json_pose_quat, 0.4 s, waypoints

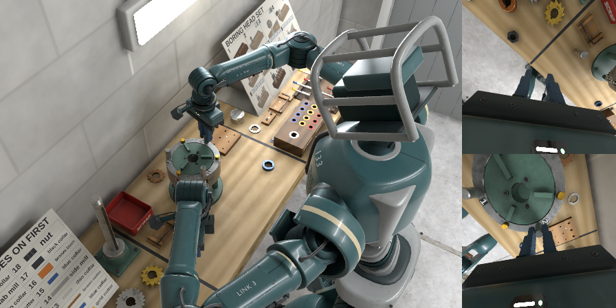R 506 -59 177, 0 0 -100, 97 -26 0, 14. L 313 270 199, 0 0 -100, 52 -85 0, 30. Base. Camera -70 725 1219, 35 -55 -76, -85 -53 0
{"right": {"position": [0.506, -0.059, 0.177], "rotation": [0.000, -0.793, -0.610, 0.000], "gripper": 0.014}, "left": {"position": [0.313, 0.270, 0.199], "rotation": [0.000, 0.962, 0.272, 0.001], "gripper": 0.030}, "base": [0.000, 0.000, 0.000]}

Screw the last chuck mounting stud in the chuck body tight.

{"right": {"gripper": 0.029}}
